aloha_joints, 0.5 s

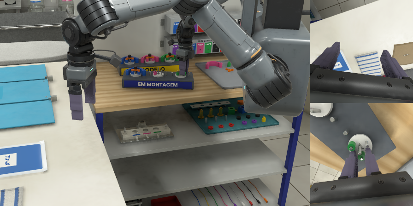R joints -10 125 -19 114 -49 20 -40, 347 -533 76, 0 0 -100, -36 -93 0, 21. L joints 138 -6 126 78 74 53 -153, 529 414 306, 0 0 -100, 0 100 0, 94. Torso joints 380. Base. Camera 190 1344 770, 14 -90 -42, -99 -17 2
[2.414, -0.109, 2.201, 1.363, 1.294, 0.917, -2.679, 1.00, -0.172, 2.179, -0.323, 1.985, -0.862, 0.356, -0.704, 0.22, 0.380, 0.000, 0.000, 0.000]

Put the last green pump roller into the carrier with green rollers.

[2.415, -0.110, 2.200, 1.364, 1.295, 0.918, -2.679, 1.00, -0.040, 2.254, -0.394, 2.011, -0.887, 0.444, -0.703, 0.22, 0.380, 0.000, 0.000, 0.000]
